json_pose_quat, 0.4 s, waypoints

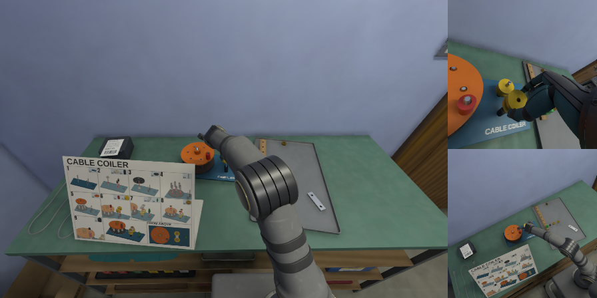R 594 134 117, 11 13 -99, 71 -71 -1, 26, tips 13 12 105, 12 64 105, 5 38 53. Base. Camera 23 158 676, 74 -1 -68, -2 -100 0
{"arm": {"position": [0.594, 0.134, 0.117], "rotation": [0.038, -0.921, -0.381, -0.075], "gripper": 0.026, "thumb": [0.013, 0.012, 0.105], "index": [0.012, 0.064, 0.105], "middle": [0.005, 0.038, 0.053]}, "base": [0.000, 0.000, 0.000]}

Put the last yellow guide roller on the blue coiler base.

{"arm": {"position": [0.594, 0.134, 0.104], "gripper": 0.011, "thumb": [0.014, 0.024, 0.103], "index": [0.014, 0.052, 0.103]}}
